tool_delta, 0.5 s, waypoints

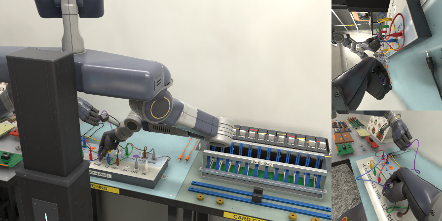R -246 719 1233, -44 87 -22, -36 5 93, 0, tips 15 38 123, 17 57 125, 7 45 63, -10 43 56, -22 42 51. L -287 688 1462, 74 61 27, -34 0 94, 0, tips 18 -37 106, 19 -51 108, 6 -45 63, -10 -43 56, -22 -42 51. Base. Camera 787, 0 39 92, 100 -1 0

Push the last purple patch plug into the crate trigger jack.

R493501514500500500500t505534482i506466480m500499500r500500500l501499501 L500500500t500498499i500502498m500501504r500501502l501501503
